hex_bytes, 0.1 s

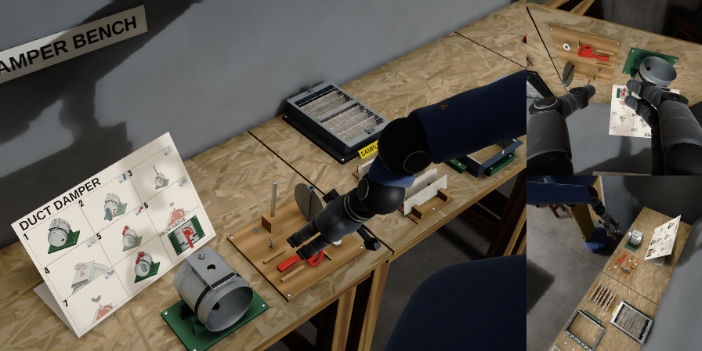R 103 916 806, -36 85 39, -70 3 -71, 51, tips 0 -44 177, 15 29 178, -15 29 178. Base. Camera 2086, 0 68 73, 100 0 0

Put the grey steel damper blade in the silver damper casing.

83977988A80F78881AC38800834800800800800800800800800800800
